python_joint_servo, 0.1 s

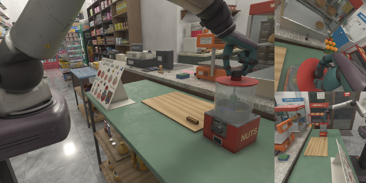R joints 52 55 66 75 100 -56 -125, 676 -208 262, -2 0 -100, 85 -53 -1, 31, tips 14 24 124, 24 70 125, 6 69 125, -10 40 63, -21 39 57. Torso joints 720. Base. Camera 128 -511 391, 45 84 -31, 87 -50 -7
arm.servo_j([0.911, 0.964, 1.145, 1.312, 1.751, -0.970, -2.181])
arm.gripper.move(0.031)
arm.move_thumb(0.014, 0.024, 0.124)
arm.move_index(0.024, 0.070, 0.125)
arm.move_middle(0.006, 0.069, 0.125)
arm.move_ring(-0.010, 0.040, 0.063)
arm.move_little(-0.021, 0.039, 0.057)
torso.move(0.720)
base.move(0.000, 0.000, 0.000)

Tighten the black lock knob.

arm.servo_j([1.018, 1.053, 1.291, 1.316, 1.790, -0.898, -2.540])
arm.gripper.move(0.024)
arm.move_thumb(0.016, 0.032, 0.123)
arm.move_index(0.024, 0.067, 0.125)
arm.move_middle(0.006, 0.065, 0.124)
arm.move_ring(-0.009, 0.040, 0.064)
arm.move_little(-0.021, 0.040, 0.059)
